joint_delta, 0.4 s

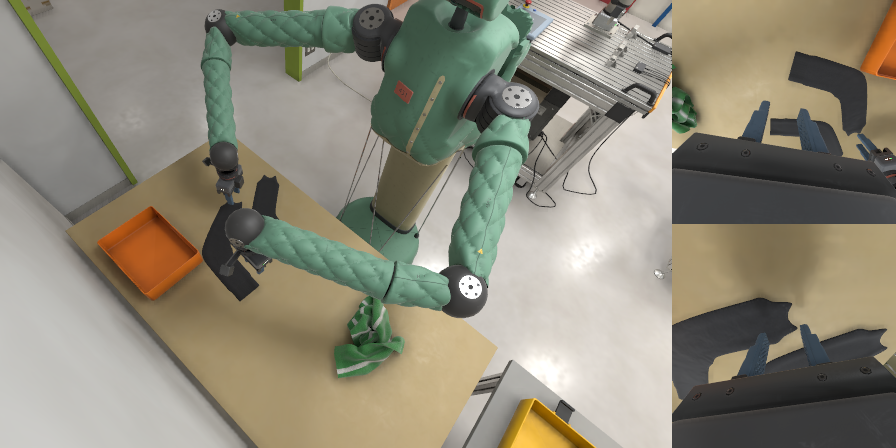R joints 66 64 -87 116 71 -76 117, 652 -343 859, 3 2 -100, -89 -45 -3, 45. L joints 80 24 -82 91 -98 93 -115, 817 -20 1031, -1 -2 -100, -3 -100 2, 40. Torso joints 749. Base. Camera 1014 335 1924, -44 -27 -86, -66 74 10

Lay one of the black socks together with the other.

R498498499499497502502500 L445470467440451431467501 B500500500
